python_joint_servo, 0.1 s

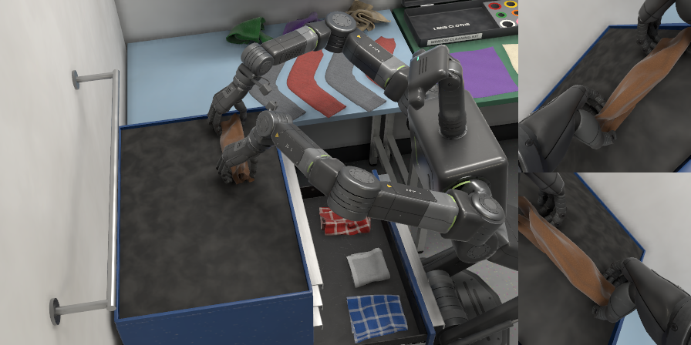R joints 124 57 -101 91 90 -63 21, 599 -297 974, 1 0 -100, 97 26 1, 54, tips 15 11 124, 21 82 125, 4 78 125, -12 75 122, -28 90 109. L joints 126 1 -104 72 87 -64 61, 591 -105 974, 0 -1 -100, -97 26 0, 47, tips 15 -15 124, 21 -78 125, 4 -76 125, -12 -71 122, -27 -75 109. Torso joints 174. Base. Camera 631 1178 2286, -5 -70 -72, -99 13 -6
right.servo_j([2.164, 0.993, -1.767, 1.588, 1.577, -1.105, 0.366])
right.gripper.move(0.054)
right.move_thumb(0.015, 0.011, 0.124)
right.move_index(0.021, 0.082, 0.125)
right.move_middle(0.004, 0.078, 0.125)
right.move_ring(-0.012, 0.075, 0.122)
right.move_little(-0.028, 0.090, 0.109)
left.servo_j([2.195, 0.024, -1.820, 1.265, 1.519, -1.120, 1.056])
left.gripper.move(0.047)
left.move_thumb(0.015, -0.015, 0.124)
left.move_index(0.021, -0.078, 0.125)
left.move_middle(0.004, -0.076, 0.125)
left.move_ring(-0.012, -0.071, 0.122)
left.move_little(-0.027, -0.075, 0.109)
torso.move(0.174)
base.move(0.000, 0.000, 0.000)

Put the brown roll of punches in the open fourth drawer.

right.servo_j([2.161, 0.994, -1.770, 1.589, 1.575, -1.103, 0.366])
right.gripper.move(0.035)
right.move_thumb(0.015, 0.016, 0.124)
right.move_index(0.021, 0.079, 0.125)
right.move_middle(0.004, 0.074, 0.125)
right.move_ring(-0.012, 0.069, 0.122)
left.servo_j([2.192, 0.022, -1.822, 1.265, 1.520, -1.121, 1.055])
left.gripper.move(0.039)
left.move_thumb(0.015, -0.020, 0.124)
left.move_index(0.021, -0.073, 0.125)
left.move_middle(0.004, -0.072, 0.126)
left.move_ring(-0.012, -0.066, 0.122)
left.move_little(-0.027, -0.071, 0.109)
